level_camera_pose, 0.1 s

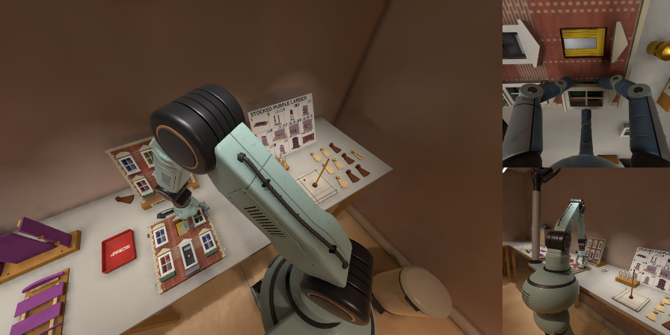R -246 695 289, 0 100 1, 4 -1 100, 55, tips 0 -31 147, 27 15 146, -38 22 147. Base. Camera 745, 0 78 63, 100 0 0
R438674322500600501504499600055t500500500i500500500m500500500 B500500500

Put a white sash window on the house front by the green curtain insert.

R439674322500600500503500600040t500502499i495499499m509495498
